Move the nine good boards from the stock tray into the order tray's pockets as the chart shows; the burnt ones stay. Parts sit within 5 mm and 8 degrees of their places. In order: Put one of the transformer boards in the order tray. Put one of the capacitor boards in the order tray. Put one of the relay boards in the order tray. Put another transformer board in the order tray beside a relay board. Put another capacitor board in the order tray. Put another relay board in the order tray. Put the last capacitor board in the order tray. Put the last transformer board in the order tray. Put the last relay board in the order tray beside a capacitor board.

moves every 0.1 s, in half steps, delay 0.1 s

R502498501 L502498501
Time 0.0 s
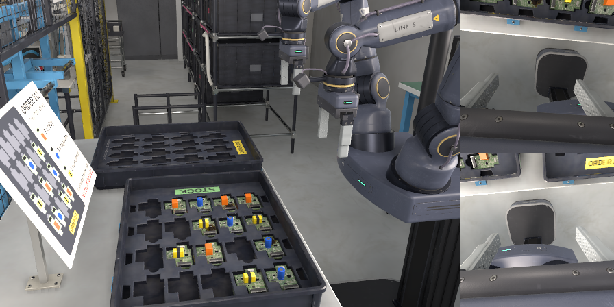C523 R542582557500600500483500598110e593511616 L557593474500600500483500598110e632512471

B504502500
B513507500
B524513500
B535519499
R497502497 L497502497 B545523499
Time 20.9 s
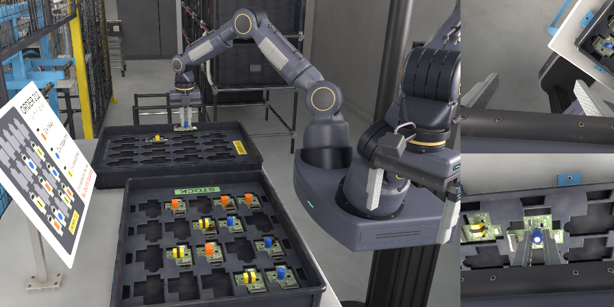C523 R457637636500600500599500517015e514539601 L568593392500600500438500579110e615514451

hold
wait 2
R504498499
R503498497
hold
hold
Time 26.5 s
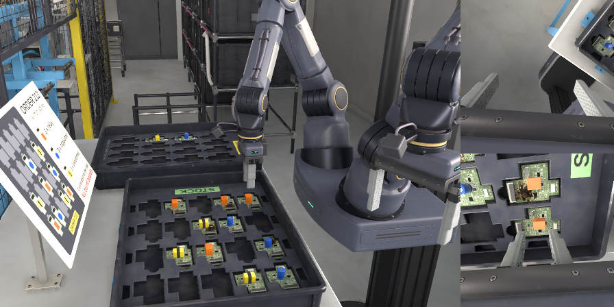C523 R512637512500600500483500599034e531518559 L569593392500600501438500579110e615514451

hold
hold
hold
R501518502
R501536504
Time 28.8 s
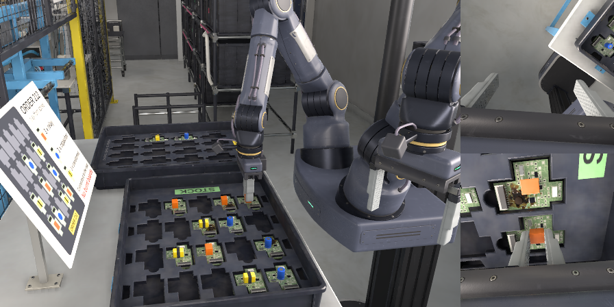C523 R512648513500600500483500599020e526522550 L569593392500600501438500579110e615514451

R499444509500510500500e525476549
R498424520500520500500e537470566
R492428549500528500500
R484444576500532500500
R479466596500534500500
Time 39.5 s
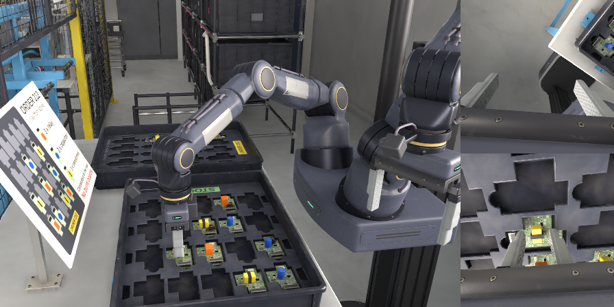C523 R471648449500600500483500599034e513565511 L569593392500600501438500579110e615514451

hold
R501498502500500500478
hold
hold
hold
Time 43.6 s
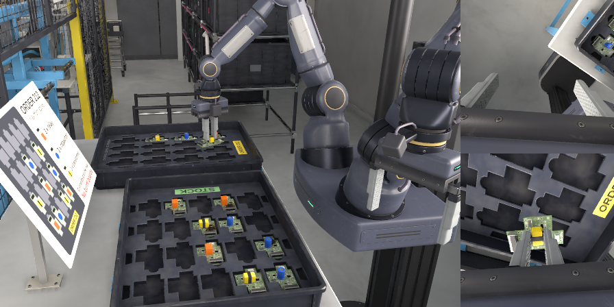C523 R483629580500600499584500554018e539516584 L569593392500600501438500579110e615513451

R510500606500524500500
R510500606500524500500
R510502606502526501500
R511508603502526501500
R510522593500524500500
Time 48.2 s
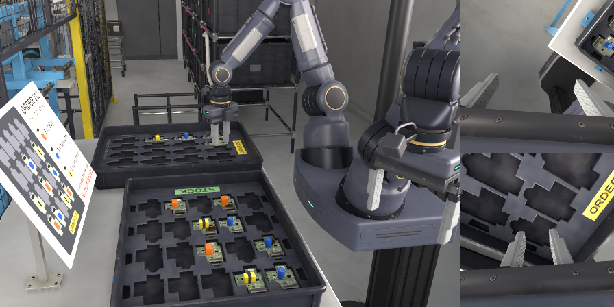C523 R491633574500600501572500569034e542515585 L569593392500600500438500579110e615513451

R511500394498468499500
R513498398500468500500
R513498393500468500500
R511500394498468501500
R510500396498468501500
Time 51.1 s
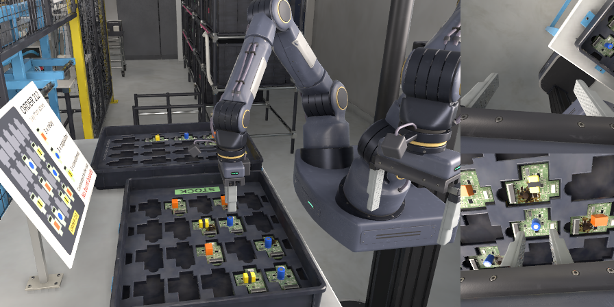C523 R500639483500600500483500599034e524529536 L569593392500600501438500579110e615513451

R502538501
R501530502
R501520502
R501508502
hold
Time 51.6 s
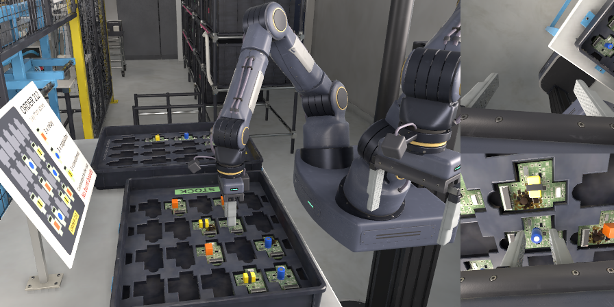C523 R500648482500600500483500599034e521533532 L569593392500600501438500579110e615513451

hold
R501498502500500500475
hold
hold
hold
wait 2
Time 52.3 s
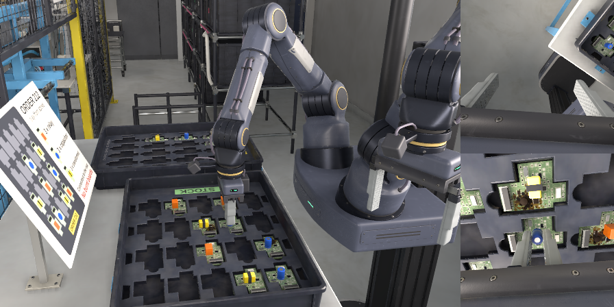C523 R500648482500600500483500599015e521533532 L569593392500600501438500579110e615513451

hold
R502500501498500501494
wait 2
R501486502
R501468502500502500500
R499442509500510500500
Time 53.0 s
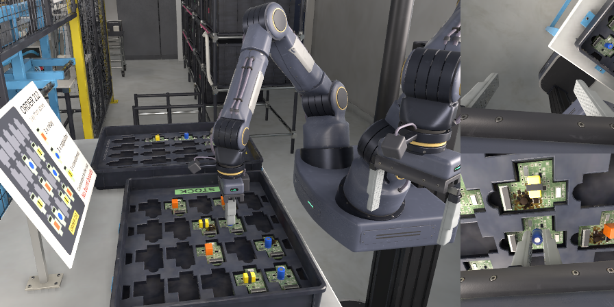C523 R500647482500600500483500599015e521532533 L569593392500600501438500579110e615513451

R491424519500520500500
R476426545500528500500
R464442572500532500500
R454466587500534500500
R450488595500536500500
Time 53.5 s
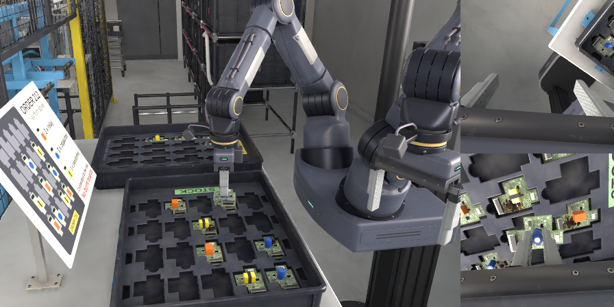C523 R495630492500600500503500600015e526523545 L569593392500600501438500579110e615513451

R448498597502534499500
R446498598502534499500
R446498598500534500500
R448498597501534502500
R448500597501534502500
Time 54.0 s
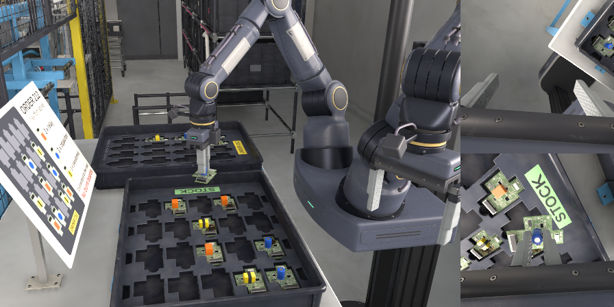C523 R480629518500600500536500593015e526521558 L569593392500600501438500579110e615513451

R448498596500534500500
R446498598500534500500
R448498597501534502500
R446498598501536502500
R448498596500534500500
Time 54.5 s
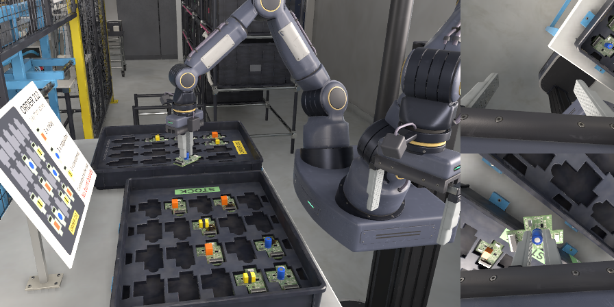C523 R465629545500600500564500576015e523522568 L569593392500600501438500579110e615513451

R446500598500534500500
R448500596500534500500
R448500597500536500500
R450500595501534502500
R450502595501534502500
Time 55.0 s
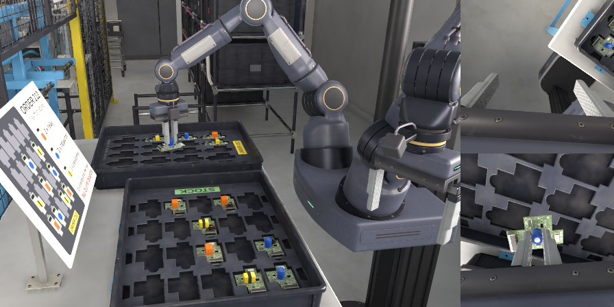C523 R452629569501600500584500554015e516528575 L569593392500600501438500579110e615513451

R449506593500534500500
R454520583500530500500
R462532568501526502500
R477532542502520501500
R493526517501512502500
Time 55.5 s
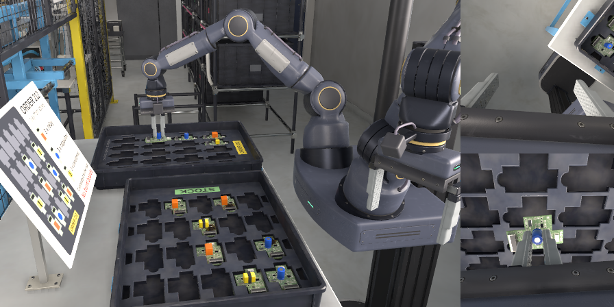C523 R437634595500600499597500523015e506540582 L568593392500600501438500579110e615513451

R499514504501506502500
R501504502
hold
hold
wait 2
R503498497
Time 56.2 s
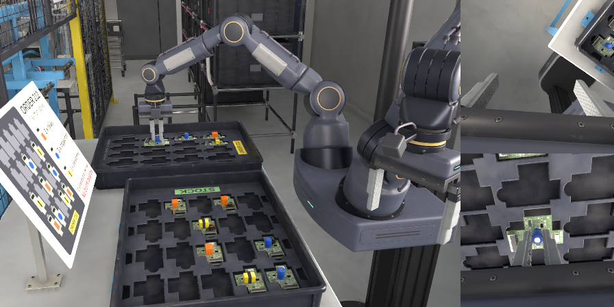C523 R436637598500600500599500517015e504543582 L569593392500600500438500579110e615513451

hold
hold
hold
R501516502
R501534502
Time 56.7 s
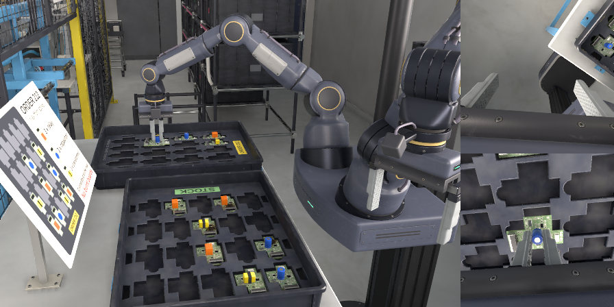C523 R436637597500600500599500517015e504543582 L569593392500600500438500579110e615513451

R501540502
R501538502
R502530501
R502518499500500500519
R502508499
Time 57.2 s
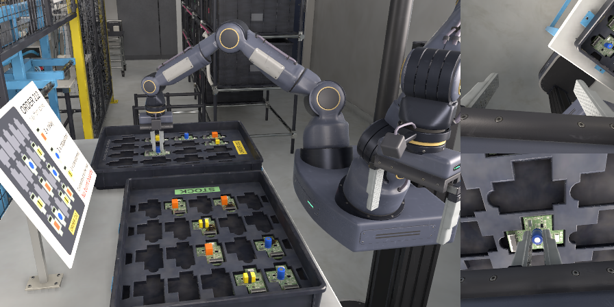C523 R436648598500600500599500517015e501547583 L569593392500600500438500579110e615513451

hold
hold
hold
hold
hold
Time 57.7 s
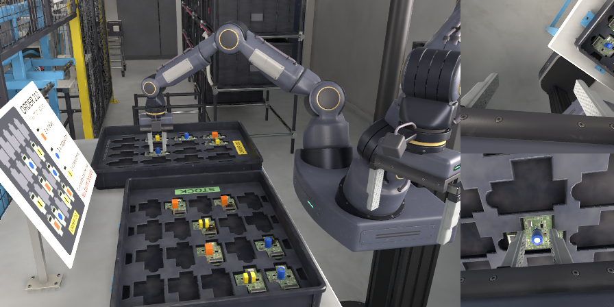C523 R436649598500600500599500517034e500548583 L569593392500600500438500579110e615513451

hold
R500486500
R502470499500498500500
R504450493500488500500
R509438481500476500500
R514442458500468500500e528462496
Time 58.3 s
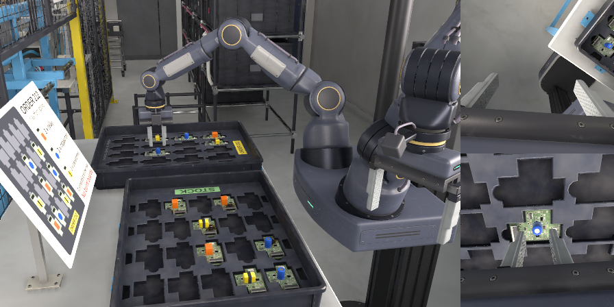C523 R436641596500600500597500523034e502545582 L569593392500600500438500579110e615513451

R520458435500464500500
R523474424500462500500
R525486417500462500500
R527494416500462500500
R525498417500462500500
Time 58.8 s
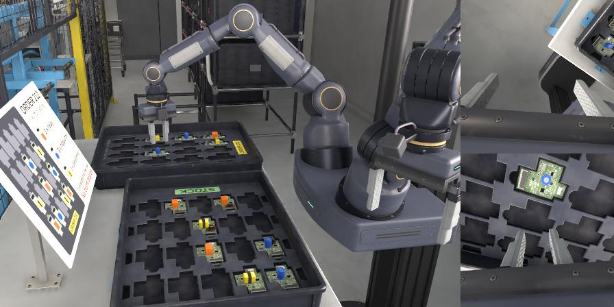C523 R441633577500600500583500555034e509535578 L569593392500600500438500579110e615514451

R525500417499462498500
R525498419499464498500
R527498418500464500500
R527498416498464501500
R525498417498462501500
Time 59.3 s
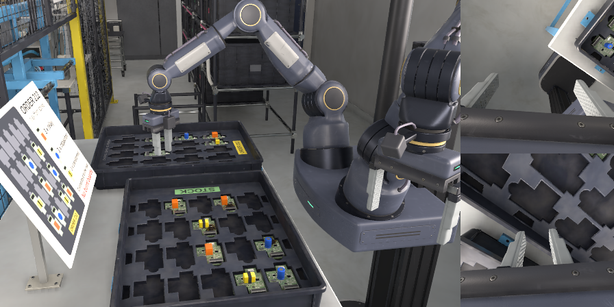C523 R448633554500600500558500581034e512532571 L569593392500600500438500579110e615514451

R525500417500462500500
R527500416500464500500
R525498419500464500500
R525498417500462500500
R525500417500462500500
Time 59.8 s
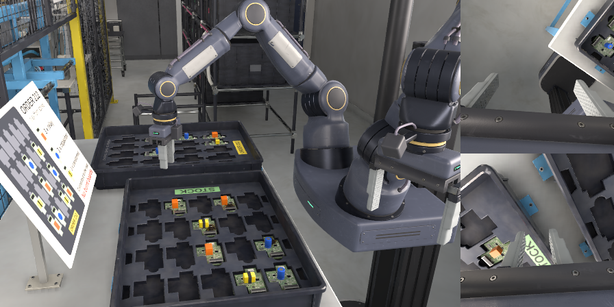C523 R454633533500600500530500596034e513531562 L569593392500600501438500579110e615514451

R525502419500464500500
R525504419500464500500
R525510423498466501500
R520514435498470501500
R514516458500478500500
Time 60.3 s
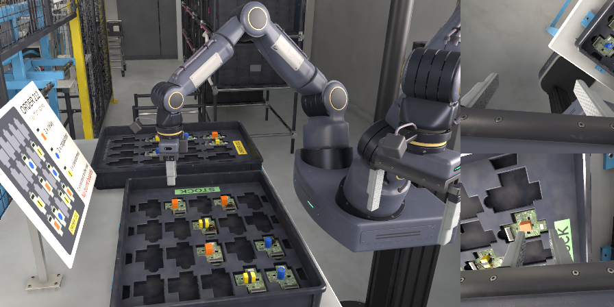C523 R460634510500600500495500600034e512534552 L569593392500600501438500579110e615514451

R507516481500486500500
R505510494
R502502501
hold
hold
hold
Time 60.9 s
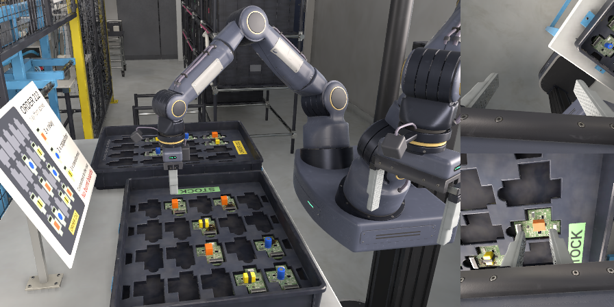C523 R462637504500600500483500599034e510536548 L569593392500600501438500579110e615514451

hold
R501498504
hold
R501500504
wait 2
R501498502
R501508504
R504524505
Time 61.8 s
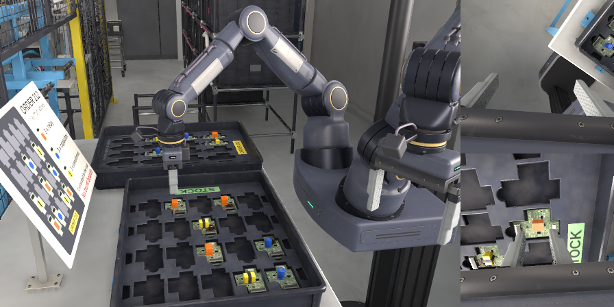C523 R462638504500600500483500599034e510536548 L569593392500600501438500579110e615514451

R504538505
R503540503
R502534501
R501524502
R501514504
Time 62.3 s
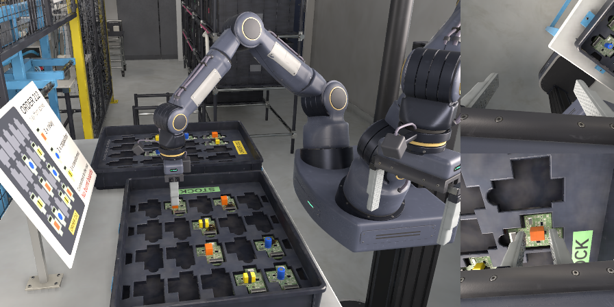C523 R462647504500600500483500599034e508540547 L569593392500600501438500579110e615514451

hold
hold
R502498499500500500480
hold
hold
hold
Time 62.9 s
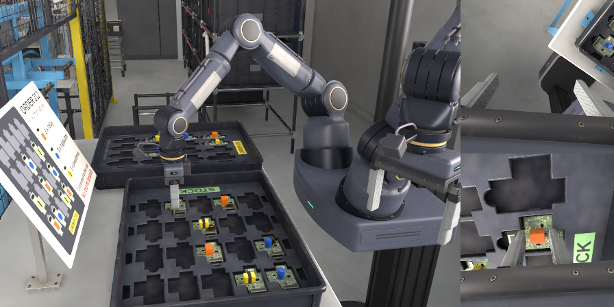C523 R462648504500600500483500599027e507541546 L569593392500600501438500579110e615514451

hold
hold
R501498504500500500492
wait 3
R501486502
R501470502498502501500
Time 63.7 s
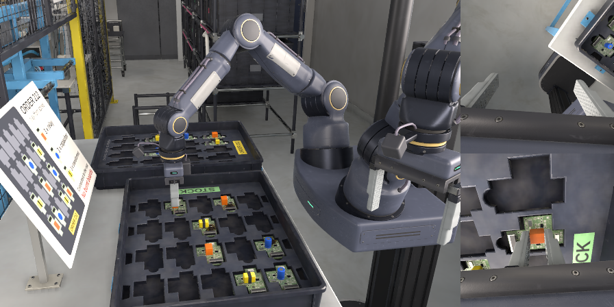C523 R462648505500600501483500599020e507541546 L569593392500600501438500579110e615514451

R502446506498512501500
R503432516500522500500
R501432537500530500500
R500440561500536500500
R501462579499538498500
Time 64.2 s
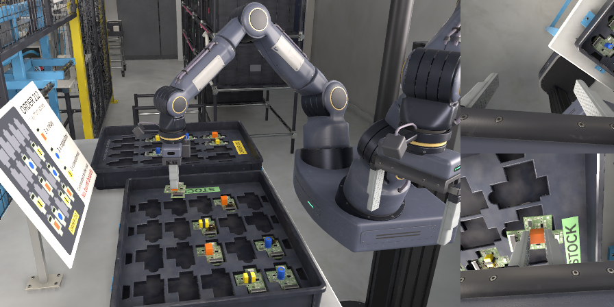C523 R462634509499600500498500600020e513533551 L569593392500600501438500579110e615514451

R503480591499538498500
R503492591500536500500
R501496592502538499500
R500498594502538499500
R502500594500536500500
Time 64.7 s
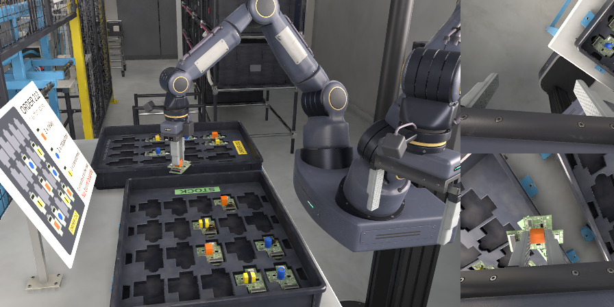C523 R462629532500600500534500594020e519526563 L569593392500600501438500579110e615514451

R503500593500538500500
R502498594500538500500e513492542
R501498592500538500500
R501498592500538500500
R502498594502538499500
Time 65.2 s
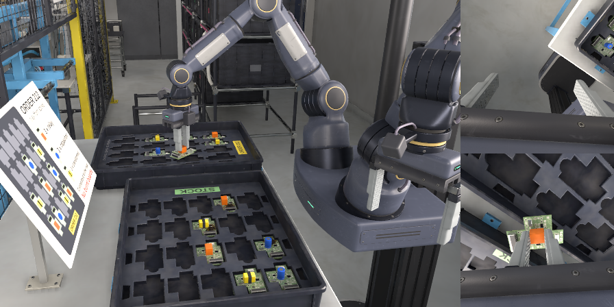C523 R462629557500600500565500576020e523523574 L569593392500600501438500579110e615514451

R503498591500536500500
R502500594501538502500
R501500592501538502500
R501504592500538500500
R502510587500536500500
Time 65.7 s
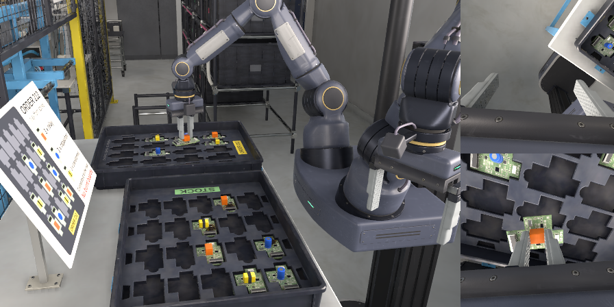C523 R463629583500600500588500547020e525523582 L569593392500600501438500579110e615514451

R501522579502534499500
R504532566502530499500
R502532541501522502500
R501524516501514502500
R503512503
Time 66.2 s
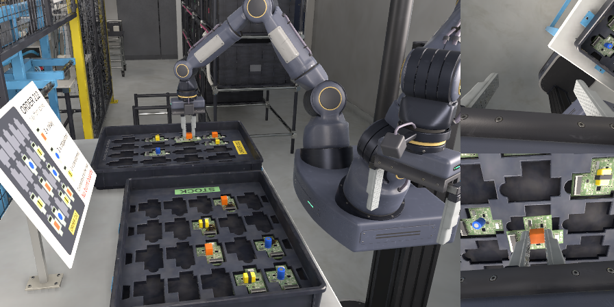C523 R463636602500600500598500520020e521527586 L568593392500600500438500579110e615514451

R502502499500502500500
hold
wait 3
R502498499
R503498497
hold
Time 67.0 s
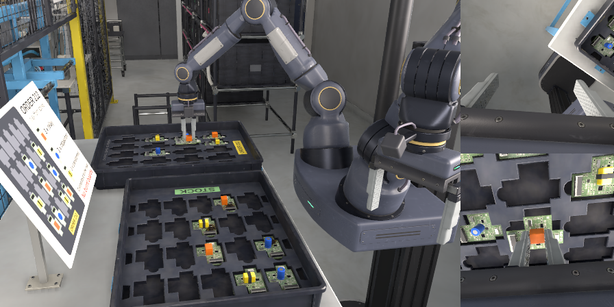C523 R463637602500600500599500517020e520528586 L569593392500600500438500579110e615514451

hold
hold
R501516504
R500534506
R499540504
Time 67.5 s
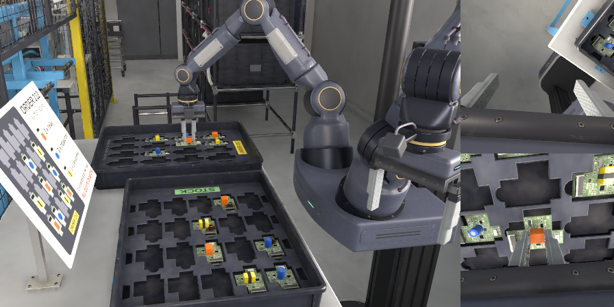C523 R463640602500600500599500517020e519528586 L569593392500600500438500579110e615514451

R501538502
R502528499
R502520499500500500514
hold
R502502501
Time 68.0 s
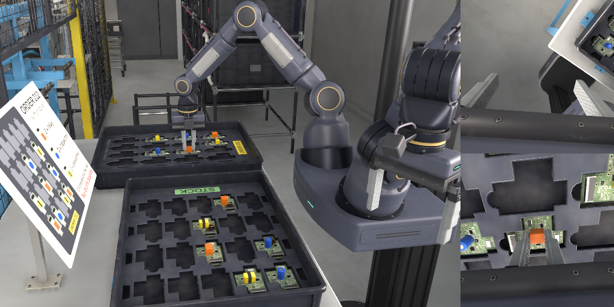C523 R463648602500600500599500517020e514533587 L568593392500600500438500579110e615514451

hold
hold
R502498499
hold
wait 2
R502486501
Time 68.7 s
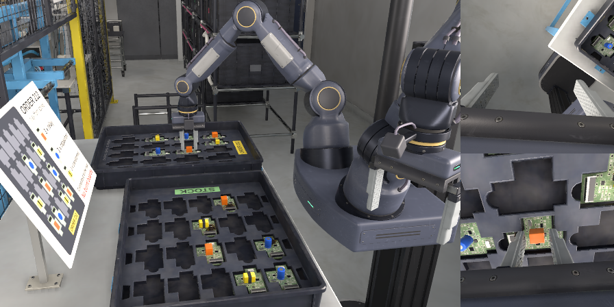C523 R463648602500600500599500517034e514533587 L569593392500600500438500579110e615514451

R502470499500498500500
R507446488500490500500
R512430471500484500500
R524440442500478500500
R533460417500474500500
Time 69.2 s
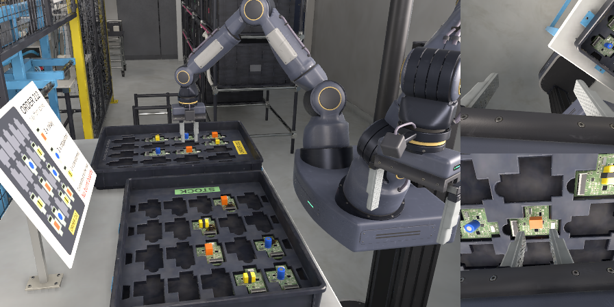C523 R464638599500600500597500523034e520527586 L569593392500600500438500579110e615514451

R538480405500474500500
R540492400500474500500
R540498400500476500500
R540500400498476499500
R541500402498474499500
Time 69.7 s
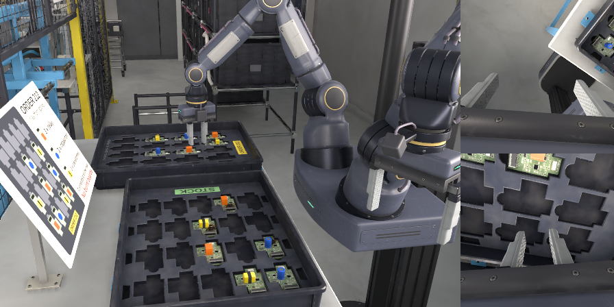C523 R472632576500600501590500544034e530519578 L569593392500600500438500579110e615514451

R540500400500474500500
R540498400500474500500
R540498400500474500500
R540498398500474500500
R542500397499474498500
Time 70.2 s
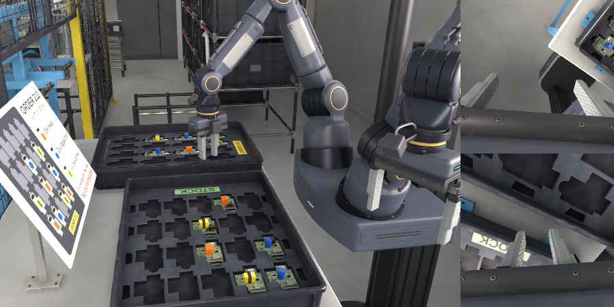C523 R484632546500600501575500566034e532517569 L569593392500600500438500579110e615514451

R540500400498474499500
R539498402498476501500e496504461
R539498402498476501500
R540500400500474500500
R538500400500474500500
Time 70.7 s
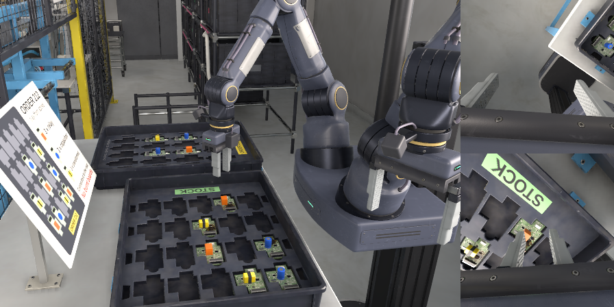C523 R493632520500600500558500581034e532517556 L569593392500600500438500579110e615513451

R540498404498474501500
R541498402498474499500
R539500402500476500500
R540500400500474500500
R540498400498474501500
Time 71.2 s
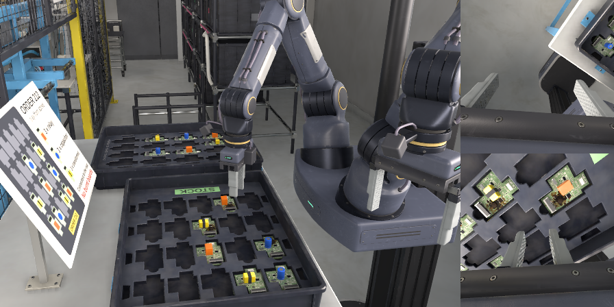C523 R505633489500600501534499594034e533521540 L569593392500600500438500579110e615513451

R539498402498474501500
R541498402500474500500
R540500404500476500500
R539500402498474499500
R538500400498474499500
